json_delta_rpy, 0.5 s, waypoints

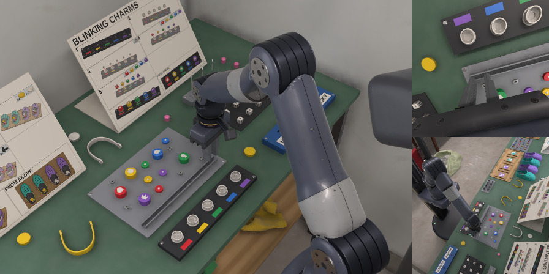R 519 -177 852, -2 0 -100, 0 100 0, 19. Base. Camera -52 570 1874, 43 -55 -71, -79 -62 0

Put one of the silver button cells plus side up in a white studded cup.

{"arm": {"position": {"x": 33.4, "y": -0.2, "z": -9.2}, "rotation": {"roll": 0.0, "pitch": -0.2, "yaw": 0.0}}, "base": {"forward": 0.0, "left": -0.3, "turn_left": 0.0}}
